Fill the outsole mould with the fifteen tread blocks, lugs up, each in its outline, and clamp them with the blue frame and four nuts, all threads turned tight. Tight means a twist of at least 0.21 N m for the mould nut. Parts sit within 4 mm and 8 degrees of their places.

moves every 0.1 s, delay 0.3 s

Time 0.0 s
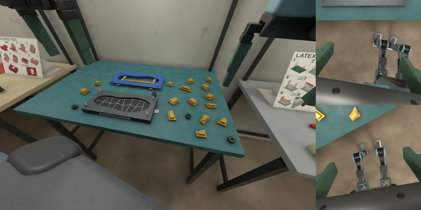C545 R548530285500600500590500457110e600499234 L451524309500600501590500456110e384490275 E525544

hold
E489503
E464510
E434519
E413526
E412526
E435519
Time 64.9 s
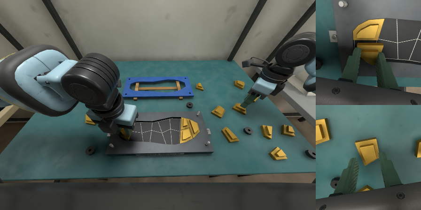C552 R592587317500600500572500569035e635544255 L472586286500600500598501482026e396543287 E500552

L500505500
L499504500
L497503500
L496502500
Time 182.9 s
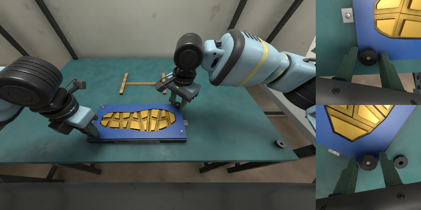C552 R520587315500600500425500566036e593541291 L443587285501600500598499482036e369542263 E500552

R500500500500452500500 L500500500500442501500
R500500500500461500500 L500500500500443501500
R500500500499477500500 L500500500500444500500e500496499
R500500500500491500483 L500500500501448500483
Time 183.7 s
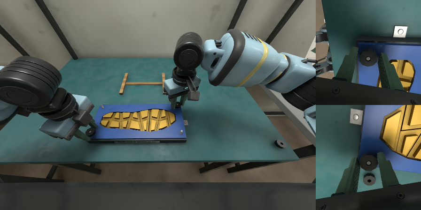C552 R520587315500600500408500462027e593542291 L443587285500600501513499599028e369539263 E500552

hold
R501500500500516500490 L500500500500522500490
R501500500500532500500e500497500 L500500500500544500500
R501500500500545500500 L500500500500554500500
R501500500501553500500 L500500500500556500500e500499500
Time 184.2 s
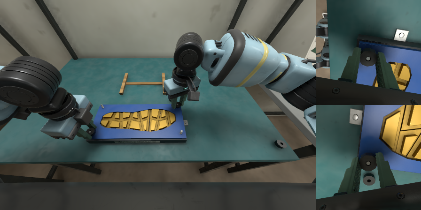C552 R520587315500600500408500462026e593542291 L443587286500600500507500600026e369539263 E500552

R501500500501557499500 L500500500499557499500
R501500500501558499500e500497500 L500500500499558499500
R501500500501559499500 L500500500500558499500
R501500500501559499500 L500500499500558499500
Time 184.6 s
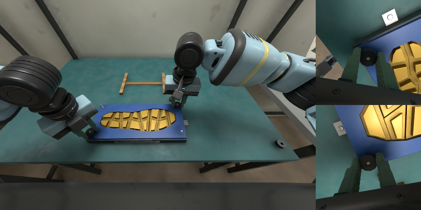C552 R520587315499600500402500521026e593541291 L443587286500600500572500570026e369540263 E500552

R501500500501558499500e500497500 L500500499499558499500e501500500
R502500500501558498500 L500500499499558499500
R501500500501558498500 L500500499499558499500
R501500499501558499500e500497500 L500500499499558499500
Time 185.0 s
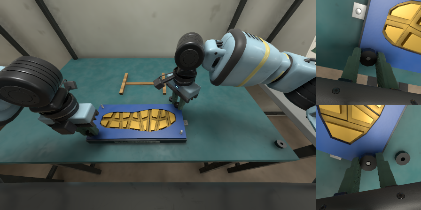C552 R520587315499600500452500588026e593541291 L443587286500600500600500492026e370541263 E500552

R501500499501558499500 L500500499499558499500
R501500499501558499500 L500500499499558499500e501501500
R501500499501558499500 L500500499499558500500
R501500499501558498500e499494500 L500500499499558500500
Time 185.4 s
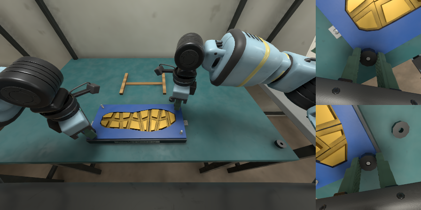C552 R520587315499600500534500594026e593540291 L443587286500600501560501420026e370542264 E500552

R501500499501558498500 L500500499498558500500
R501500499501558498500 L500500499498558500500
R501500499501557499500e499497500 L500500500499558500500e499499500
R501500499501558499500 L500500500499558500500
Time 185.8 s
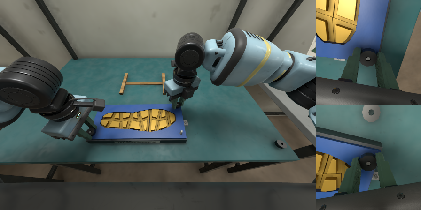C552 R520587315499600500593501536026e593539290 L443587285500600501479501402026e370543264 E500552

R500501499500558498500 L500500500499558500500
R500501499500557498500e497495501 L500500500499557500500
R500501499500555499500 L500500500499557500500
R500501500500548499500 L500500500499557500500e499500500
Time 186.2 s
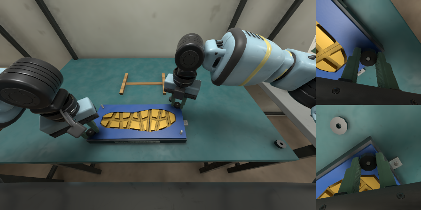C552 R520587315499600500588501453026e594538291 L443588285500600501412500452026e370543264 E500552

R501501500500538499500 L500500500499557500500
R501501500500523499500 L500500500499556500500
R501500500500509499510 L500500500499552500510
L500500500499533500500
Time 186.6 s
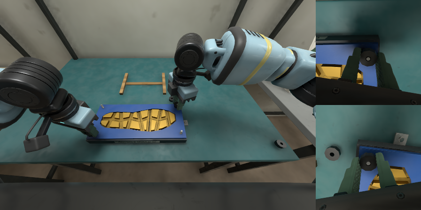C552 R520587315499600500528500404026e593537291 L443587285500600501406500535026e370544264 E500552

L500500500499513500500
R499500500
L500500500500500500500
R500500500
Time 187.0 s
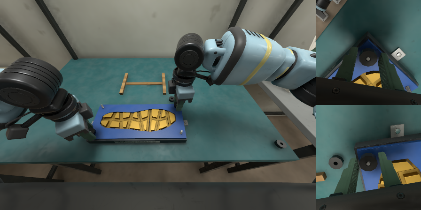C552 R520587315500600500508500400036e593537290 L443587285500600501450499587036e370546264 E500552

hold
hold
hold
R500500500500484500500 L500500500500478500500e499495499
R500500500500466500500 L500500500500455500500
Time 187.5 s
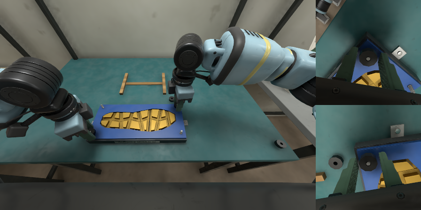C552 R520587315500600500508500400036e593537291 L443587285500600500452500588036e370546264 E500552

R500500500499454500500 L500500500500445500500
R500501500499447500500e501502500 L500501500500443501500
R500500500499443500500 L500500500500443501500
R500500500499442500500 L500500500501443501500e499497500
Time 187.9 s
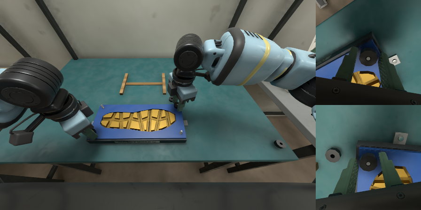C552 R520588315500600500540500408036e593537291 L443588286500600500420500560036e370545264 E500552

R500499500499442501500 L500499500501443501500
R500500500499443501500e500502500 L500500500500442500500
R500500500499442500500 L500501500500442500500
R500500500500442500500e499500500 L500500500500442500500e500496500
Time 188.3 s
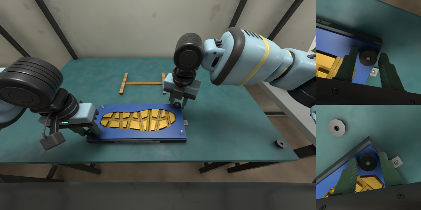C552 R520587315500600500595500468036e593538291 L443587285499600501402500481036e370544264 E500552

R500500500500442500500 L500500499500442501500
R500500500499443500500 L500500500500443501500
R500500500499443500500e500501500 L500500500500443500500
R500500500499442500500 L500500500500442500500
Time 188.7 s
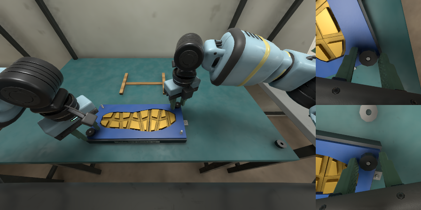C552 R520587315500600500586500550036e593539291 L443587285500600500451500413036e370543264 E500552

R500500500499443500500 L500500500500443500500e500496499
R500501500499443501500 L500500500500442501500
R500500500499442501500e500501500 L500500500500442501500
R500500500500442500500 L500500500500442500500
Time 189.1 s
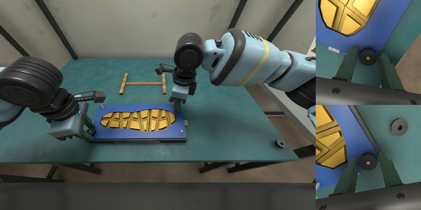C552 R520587315500600500520500598036e593540291 L443587285500600500532500405036e370543264 E500552

R500500500500442500500 L500500500500442500500
R500500500499442500500e500500500 L500500500500443501500e500496500
R500500500499442500500 L500500500500443501500
R500500500499443501500 L500500500501443500500
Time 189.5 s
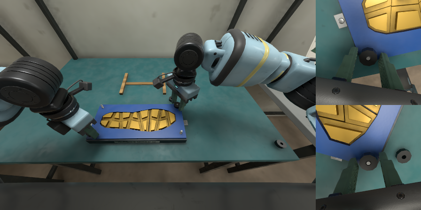C552 R520587315500600500439500579036e593541291 L443587285500600499593499462036e369542263 E500552

R500500500499442501500e500500500 L500500500501442500500
R500500500500443500500 L500500500500443500500
R500500500500443500500 L501500500500442500500e500496500
R500500500499449500500 L500500500500443501500
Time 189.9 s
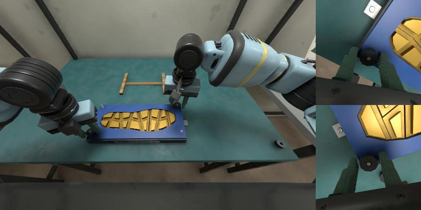C552 R520588315500600499400500506036e593542291 L443588285501600500590499544036e369541263 E500552

R500500500499458500483 L500500500500447501483
R500500500500474500500 L500500500500466500500
R500500500500490500500 L500500500500487500500
hold
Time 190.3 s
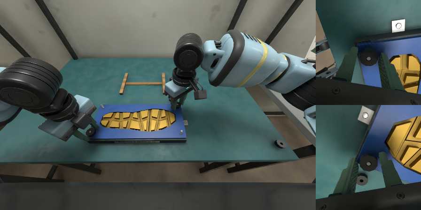C552 R520587315500600500425500434035e593542291 L443588285500600500527500596036e369540263 E500552

hold
hold
R500500500500517500490e501497500 L500500499500522500490e500498499
R500500500500534500500 L500500499500545500500
R501500500501546500500 L499500499500556500500
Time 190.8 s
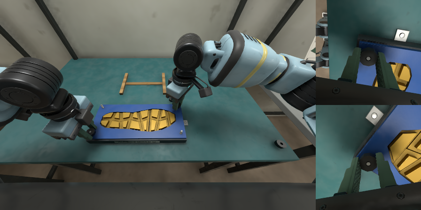C552 R520587315500600500436500423026e592542291 L443588285500600500506500600026e369540263 E500552

R501500500501553500500e500499500 L499500499499557499500
R501500500501558500500 L499500499499558499500e500501499
R501500500501558499500 L499500499500558499500
R501500500501558499500 L499500499500559499500
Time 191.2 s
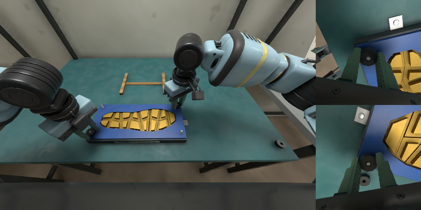C552 R520587315500600500410500456026e593542291 L443588285500600501555499583026e369540263 E500552

R501500500501557499500e501497500 L499500499499558499500e500501499
R502500500501557499500 L499500499499559499500
R502500500501558498500 L499500499499559499500
R502500500501558498500e500497500 L499500499499558499500e500501499
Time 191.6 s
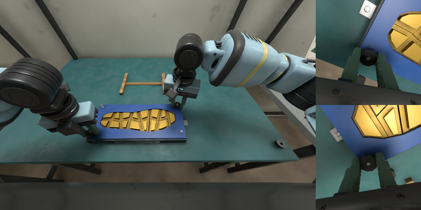C552 R520588315499600499408499538026e593542291 L443588285500600500599500514026e369542263 E500552

R502500500501557498500 L499500499499558499500
R502500500501558499500 L499500499499559500500
R502500499501558499500e500498500 L499500500499558500500
R502500499501558498500 L499500500499558500500e500500500
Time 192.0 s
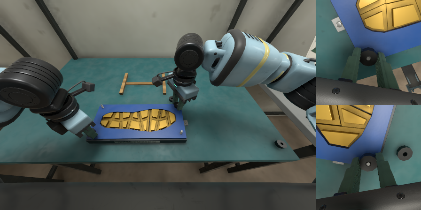C552 R520587315499600500468500595026e593540291 L443588285500600500576500435026e370542263 E500552

R502500499501558498500 L499500500499558500500
R502500499501557498500 L499500500499558500500
R502500499501557498500e500497500 L499500500499558500500
R502500499500558498500 L499500500499559500500
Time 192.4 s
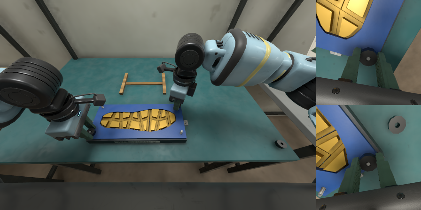C552 R520587315499600500550501586026e593540291 L443588285500600501500501400026e370543263 E500552

R501500499500557498500e499495500 L499500500499557500500e500498500
R501500499500558498500 L499500500499558500500
R501500499500557498500 L500500500499558500500
R501500499500557498500e497497501 L500500500499558500500
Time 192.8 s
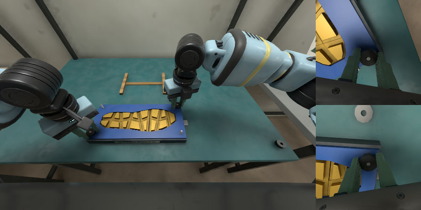C552 R520588315499600500598501519026e593539290 L443588286500600501425500434026e370544263 E500552

R501500499500558498500 L500500500499558500500
R501500499500557498500 L500500500500557500500
R500500499500550499500e497496500 L500500500500556500500e499499500
R500500499500542499510 L500500500499553500510
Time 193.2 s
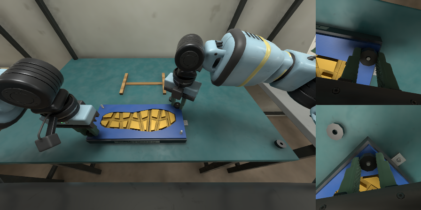C552 R520588315499600501579501439026e593539290 L443588286500600501401500514026e370544264 E500552

R500500499500526499500 L500500500499535500500
R500500500500510499500
hold
L500500499500500500500
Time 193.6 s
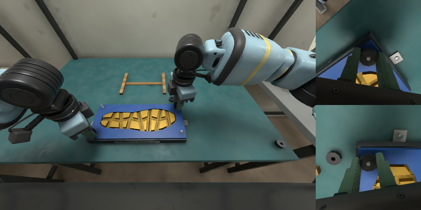C552 R520588315500600500517500401030e593537291 L443588286500600500442499582034e370545264 E500552

hold
L500500500
hold
hold
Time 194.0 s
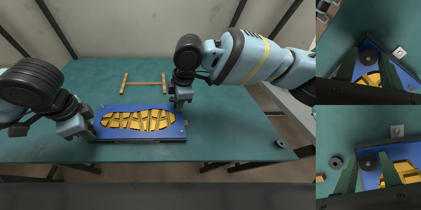C552 R520588315500600500508500400036e593537291 L443588285500600500453500588036e370545264 E500552

R500500500500480500500 L500500500500477500500
R500500500499459501500 L500500500501453500500
R500500500499447501500e501501500 L499500500501443500500e499497498
R500500500499445500500 L499500500500443500500
R500500500500443500500 L500500500500443501500
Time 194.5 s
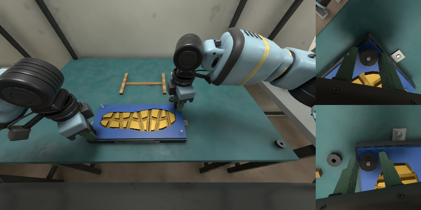C552 R520588315500600500528500404036e593537291 L443588286500600500434500575036e370545264 E500552

R500501500499442500500e500501500 L500500500500442501500e500498501
R501500501499442500500 L500500500500442500500
R500499500499443500500 L500500500500443500500
R500500500499442500500 L500500500500443501500e500498501
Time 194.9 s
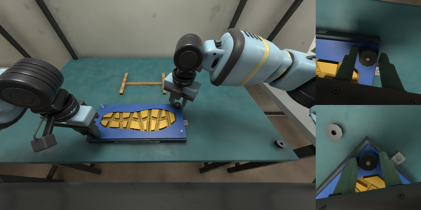C552 R520588315500600500589500455036e593539291 L443588285499600500400499500036e370545264 E500552

R500500500499443501500e500501500 L500500500500443501500
R500500500499443501500 L500500500500443500500
R500500500500443500500 L500500500500443500500
R500501500500442500500e500500500 L500500500500442501500e499497500
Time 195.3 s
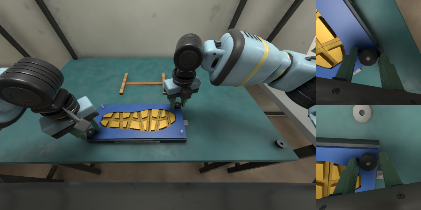C552 R520588315500600500592500538036e593539291 L443588285499600500434500425036e370544264 E500552

R500500500499442500500 L500500500500442501500
R500500500499443500500 L500499500500443500500
R500500500499443500500 L500500500500442500500
R500500500499442500500e500500500 L500500500500442501500e500496500
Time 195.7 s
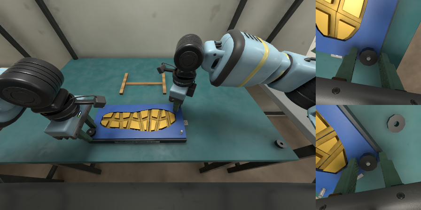C552 R520588315500600500533500594036e593540291 L443588286500600500513500401036e370543264 E500552

R500500500499442501500 L500500500500442501500
R500500500499442501500 L500500500500442501500
R500500500500442500500e500500500 L500500500500442500500
R500500500500442500500 L500500500501443500500
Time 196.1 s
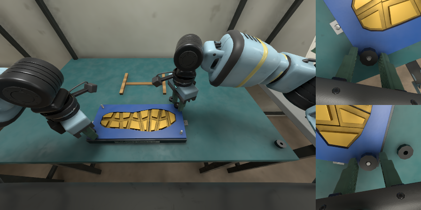C552 R520588315500600500451500587036e593541291 L443588286500600499583500444036e370542263 E500552

R500500500499443500500 L500500500501443501500e498495499
R500500500499443500500 L501500500500442500500
R500500500499442501500e500499500 L501500500500442500500
R500500500499443501500 L500500500500443500500
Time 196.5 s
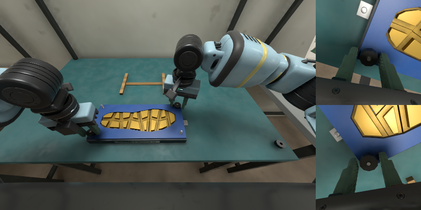C552 R520588315500600500402500520036e593541291 L443588286500600500597500525036e369542263 E500552

R500500500499445500500 L500500500500443501500
R500500500500451500483 L500500500500446501483
R500500500500469501500 L500500500500465500500e499497499
R500500500500487500500 L500500500500485500500
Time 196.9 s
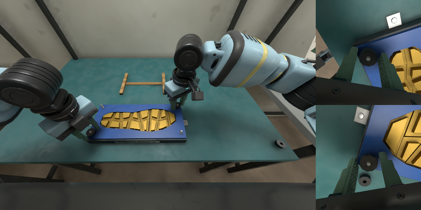C552 R520588315500600500420500440036e593542291 L443588286501600500544500590036e369540263 E500552

L500500500500497500500
hold
R500500500500501500500
R500500500500501500490 L500500500500500500490
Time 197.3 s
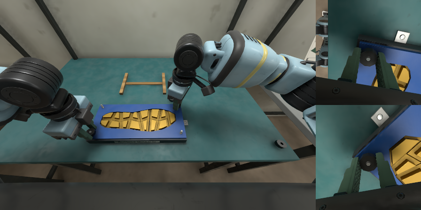C552 R520588315500600500448500414026e593542291 L443588285500600500503500600026e369540263 E500552

hold
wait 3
R500500500500520500500e500496500 L500500500500523500500
R500500500500541500500 L500500500500547500500
R500500500501552500500 L500500500500557499500
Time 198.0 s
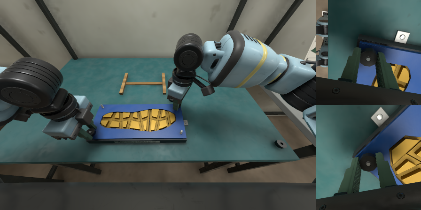C552 R520588315500600500447500415026e593542291 L443588285500600500503500600026e369540263 E500552

R501500500501555499500e501498500 L500500500500557499500e499502498
R501500500501557499500 L500500500500557499500
R501500500501558499500 L500500500500557499500
R501500500501558499500e500497500 L500500500499558499500e499500499
